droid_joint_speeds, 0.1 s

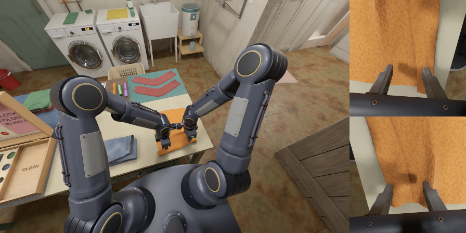R joints 3 35 5 130 -57 28 -35, 338 -187 863, 0 0 -100, 100 0 0, 51. L joints -30 55 12 112 -46 36 -9, 330 -45 860, 0 0 -100, -100 0 0, 50. Torso joints 554. Base. Head -16 56. Camera 41 -21 1556, 54 -16 -83, -28 -96 0

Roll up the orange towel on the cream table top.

[-0.11, 0.22, -0.21, -0.01, -0.27, -0.21, 0.27, 0.54, -0.03, 0.14, -0.10, -0.03, -0.09, -0.14, 0.07, 0.54, 0.000, 0.000, 0.000, 0.00, 0.00, 0.00]
